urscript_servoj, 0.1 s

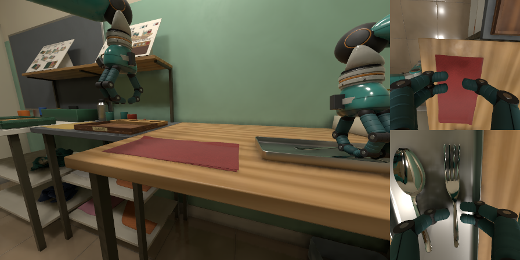R joints 121 66 -89 93 106 -88 -129, 527 -213 14, -18 -6 -98, -98 0 18, 16, tips 0 -18 129, 12 16 130, -12 16 130. L joints 147 96 -107 109 -71 88 39, 477 344 124, 0 1 -100, 100 -1 0, 22, tips 0 20 129, 12 -19 131, -12 -19 131. Torso joints 322. Base. Camera 176 30 119, 93 31 -18, 32 -95 0
servoj([2.1124, 1.1600, -1.5597, 1.6256, 1.8419, -1.5411, -2.2535]) # right
rq_move(222) # right
set_thumb([0.000, -0.018, 0.129]) # right
set_index([0.012, 0.016, 0.130]) # right
set_middle([-0.012, 0.016, 0.130]) # right
servoj([2.5695, 1.6817, -1.8672, 1.9037, -1.2403, 1.5383, 0.6765]) # left
rq_move(210) # left
set_thumb([0.000, 0.020, 0.129]) # left
set_index([0.012, -0.019, 0.131]) # left
set_middle([-0.012, -0.019, 0.131]) # left
set_torso([0.322])
set_base([0.000, 0.000, 0.0000])

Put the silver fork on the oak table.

servoj([2.1075, 1.1588, -1.5602, 1.6261, 1.8384, -1.5367, -2.2529]) # right
set_thumb([0.000, -0.017, 0.128]) # right
set_thumb([0.000, 0.021, 0.129]) # left
set_base([0.000, 0.000, -0.0003])
